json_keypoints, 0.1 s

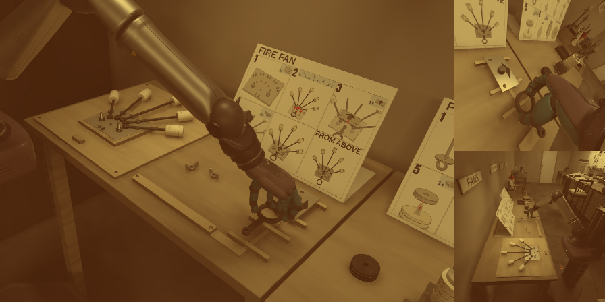R 405 -565 57, 0 0 -100, 49 -87 0, 50, tips 15 12 125, 24 78 125, 6 77 125, -10 40 60, -21 40 54. Base. Camera -189 -896 612, 67 52 -53, 65 -76 7
{"arm": {"points": [405.3, -564.9, 176.6, 388.1, -534.4, 56.6, 422.4, -595.7, 56.6], "thumb": [15.2, 12.3, 124.6], "index": [23.7, 77.8, 125.0], "middle": [6.0, 77.2, 125.4], "ring": [-9.6, 40.0, 59.6], "little": [-20.9, 39.9, 53.7]}, "base": [0.0, 0.0, 0.000]}

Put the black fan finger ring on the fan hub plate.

{"arm": {"points": [400.4, -529.6, 219.4, 382.4, -508.5, 99.4, 418.0, -550.8, 99.4], "thumb": [16.2, 30.7, 121.6], "index": [22.8, 69.2, 124.2], "middle": [5.8, 67.0, 122.6], "ring": [-9.7, 40.5, 57.8], "little": [-20.8, 40.4, 51.7]}, "base": [0.0, -0.1, 0.000]}
